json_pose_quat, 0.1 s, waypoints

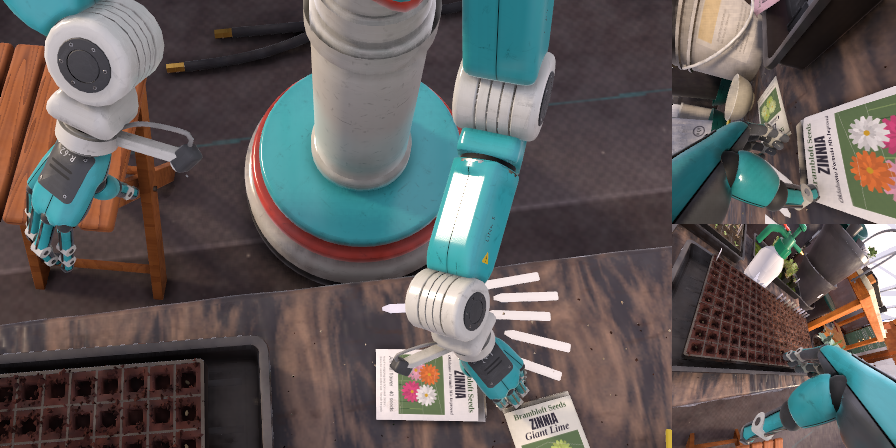R 415 22 272, 0 0 -100, 100 0 0, 63, tips 10 -8 81, 14 69 82, 3 70 83, -8 70 80, -19 69 68. L 259 351 24, -18 -2 -98, -19 -98 5, 46, tips 10 -3 82, 14 -59 83, 3 -59 83, -8 -59 80, -19 -60 72. Camera 465 301 806, -30 -22 -93, -61 79 1
{"right": {"position": [0.415, 0.022, 0.272], "rotation": [0.000, 0.708, 0.706, -0.001], "gripper": 0.063, "thumb": [0.010, -0.008, 0.081], "index": [0.014, 0.069, 0.082], "middle": [0.003, 0.070, 0.083], "ring": [-0.008, 0.070, 0.080], "little": [-0.019, 0.069, 0.068]}, "left": {"position": [0.259, 0.351, 0.024], "rotation": [0.018, 0.991, -0.098, -0.091], "gripper": 0.046, "thumb": [0.010, -0.003, 0.082], "index": [0.014, -0.059, 0.083], "middle": [0.003, -0.059, 0.083], "ring": [-0.008, -0.059, 0.080], "little": [-0.019, -0.060, 0.072]}}

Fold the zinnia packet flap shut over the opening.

{"right": {"rotation": [0.000, 0.708, 0.706, 0.000]}, "left": {"position": [0.258, 0.351, 0.016], "rotation": [0.021, 0.991, -0.098, -0.089], "thumb": [0.010, -0.002, 0.082], "index": [0.014, -0.058, 0.083]}}
